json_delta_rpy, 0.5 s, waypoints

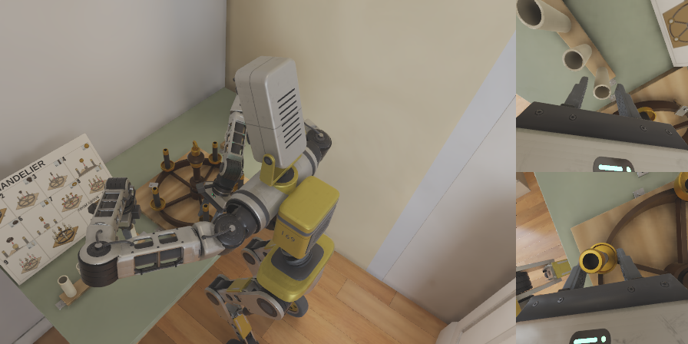R 240 91 75, 8 47 -88, 98 -17 0, 53. L 394 291 89, 0 0 -100, 64 -77 0, 50. Base. Camera -284 627 1147, 36 -57 -74, -79 -61 8

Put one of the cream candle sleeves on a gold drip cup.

{"right": {"grip": 0.64}, "left": {"position": {"x": -0.7, "y": -0.4, "z": 0.0}, "rotation": {"roll": -0.3, "pitch": 0.4, "yaw": 0.0}, "grip": 0.16}, "base": {"forward": 0.1, "left": 0.0, "turn_left": 0.0}}
